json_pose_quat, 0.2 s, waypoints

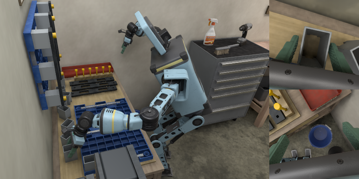R 457 -350 230, 37 3 -93, 9 -100 0, 110. L 607 645 75, 44 23 -87, 45 -89 0, 62. Base. Camera 251 1359 974, 4 -83 -56, -100 -8 5
{"right": {"position": [0.457, -0.350, 0.230], "rotation": [0.008, -0.981, -0.042, -0.191], "gripper": 0.110}, "left": {"position": [0.607, 0.645, 0.075], "rotation": [0.061, -0.940, -0.223, -0.250], "gripper": 0.062}, "base": [0.000, 0.000, 0.000]}

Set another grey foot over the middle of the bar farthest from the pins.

{"left": {"position": [0.606, 0.645, 0.076], "rotation": [0.058, -0.939, -0.224, -0.253], "gripper": 0.054}}
